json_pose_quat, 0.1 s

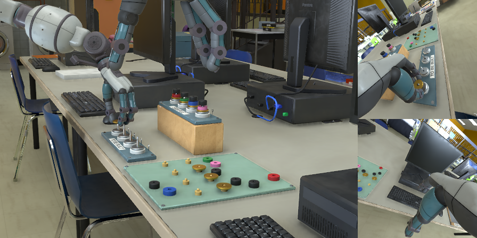R 585 -420 342, 0 0 -100, 100 0 0, 119, tips 21 -14 152, 30 130 154, 6 130 155. L 580 412 56, -1 -2 -100, -62 79 -1, 28, tips 22 -32 153, 34 -81 155, 9 -80 154. Base. Camera 459 -1159 428, 19 95 -23, 98 -20 1
{"right": {"position": [0.585, -0.420, 0.342], "rotation": [0.000, -0.707, -0.707, 0.000], "gripper": 0.119, "thumb": [0.021, -0.014, 0.152], "index": [0.030, 0.130, 0.154], "middle": [0.006, 0.130, 0.155]}, "left": {"position": [0.580, 0.412, 0.056], "rotation": [0.009, 0.327, -0.945, 0.009], "gripper": 0.028, "thumb": [0.022, -0.032, 0.153], "index": [0.034, -0.081, 0.155], "middle": [0.009, -0.080, 0.154]}, "base": [0.000, 0.000, 0.000]}

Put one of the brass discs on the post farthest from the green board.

{"left": {"position": [0.580, 0.412, 0.045], "gripper": 0.013, "thumb": [0.022, -0.038, 0.152], "index": [0.033, -0.076, 0.154], "middle": [0.009, -0.078, 0.153]}}
